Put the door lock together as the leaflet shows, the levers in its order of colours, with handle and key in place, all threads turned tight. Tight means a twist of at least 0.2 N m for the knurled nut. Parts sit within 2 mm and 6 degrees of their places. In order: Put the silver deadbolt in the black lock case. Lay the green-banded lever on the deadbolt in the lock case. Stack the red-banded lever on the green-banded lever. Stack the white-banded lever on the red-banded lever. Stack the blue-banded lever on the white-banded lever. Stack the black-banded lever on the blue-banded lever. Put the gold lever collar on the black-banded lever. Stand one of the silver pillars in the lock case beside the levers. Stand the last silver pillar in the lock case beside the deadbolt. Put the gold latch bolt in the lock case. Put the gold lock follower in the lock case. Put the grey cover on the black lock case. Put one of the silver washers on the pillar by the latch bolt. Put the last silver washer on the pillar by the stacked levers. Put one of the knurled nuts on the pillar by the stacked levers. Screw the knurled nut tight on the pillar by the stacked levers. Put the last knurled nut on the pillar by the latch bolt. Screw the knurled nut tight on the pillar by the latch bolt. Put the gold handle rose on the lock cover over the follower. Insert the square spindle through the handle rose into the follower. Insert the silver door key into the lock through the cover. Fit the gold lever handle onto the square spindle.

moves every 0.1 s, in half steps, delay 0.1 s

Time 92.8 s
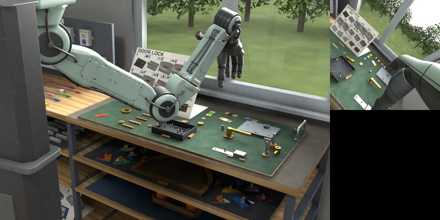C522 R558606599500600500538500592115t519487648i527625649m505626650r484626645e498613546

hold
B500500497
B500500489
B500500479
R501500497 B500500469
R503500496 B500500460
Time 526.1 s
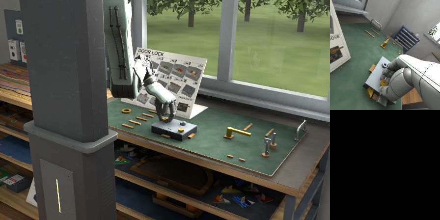C522 R502668649501600500581499442015t518537648i531572650m508571649r487552567e466606578

R501498506500500500500
R501498506
Rt503511497i499493498m499495498
Rt501502500i500498500m500499500
R501498506500498500500t500499500i500501500m500501500
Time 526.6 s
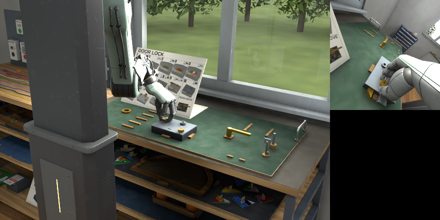C522 R502668649501600500581499441016t519537648i531573650m508571650r487552567e467606578

R501498506500496500500
R500500504500492500500t501499500i500501500m500501500
R500500504500488500500i500501500
R500500504500476500500t501496500i500504500m500503500
R501500502500446500500t500495500i500506500m501509499r500498504
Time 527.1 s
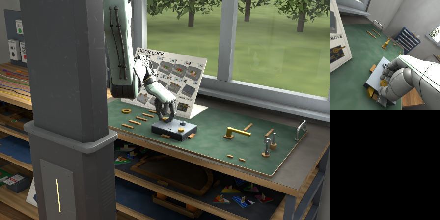C522 R502668650501600500585499447020t519535649i531575650m508573650r487552567e466606577

R501500502500420500500t500496500m501509499r500497508
R500498500500414500500t500499500m500507499r500497509
R499500498500416500500m500501500r500498508
R499500498502422499500
R500500500502426499500m500498501r500500503
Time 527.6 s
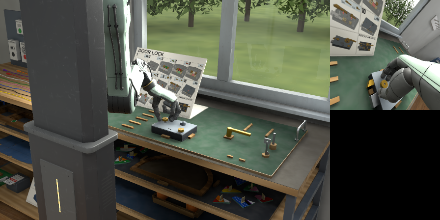C522 R502668650500600499600500510032t519531649i531580650m508583649r487549577e465612557

R502500499501430502500
R501502497501436502500
R499500498502442499500
R500500500502446499500
R501500502500448500500
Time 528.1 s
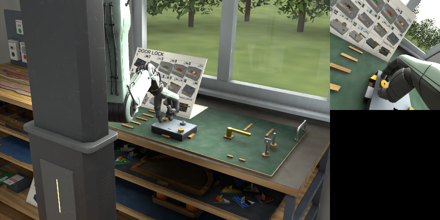C522 R502668650500600500570500571031t519531649i531580650m508581650r487549579e464614542

R500502500501448502500
R500500500501448502500
R502500499500450500500
R502500499500450500500
R500500500501448502500
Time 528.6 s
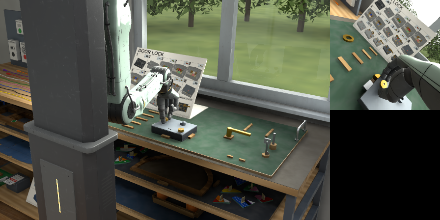C522 R502668650500600500533500594031t519531649i531580650m508581650r487549579e464614540

R500500500501448502500
R502500499500448500500
R502500499500444500500
R500502500500438500500
R500502500498434501500
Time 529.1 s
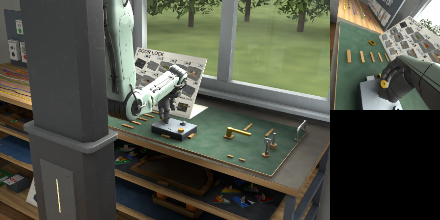C522 R502668650500600501477499597031t519531649i531580650m508581650r487549579e468614547

R501500502498428501500
R503500501498420501500
R502500499498414501500
R500500500498410501500
R500500500498416501500
